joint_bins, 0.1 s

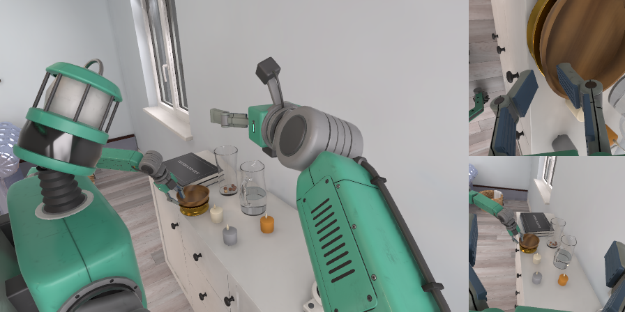R joints 159 74 65 124 -22 -32 156, 348 -199 1406, 35 93 -7, 93 -36 -4, 116. L joints 67 76 103 126 62 69 -29, 462 396 887, 41 -3 -91, 91 14 40, 24. Torso joints 303. Camera 4 -587 1555, 56 72 -42, 77 -63 -5

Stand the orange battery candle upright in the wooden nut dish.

128 128 128 128 128 128 128 255 135 118 127 131 130 143 130 141 128
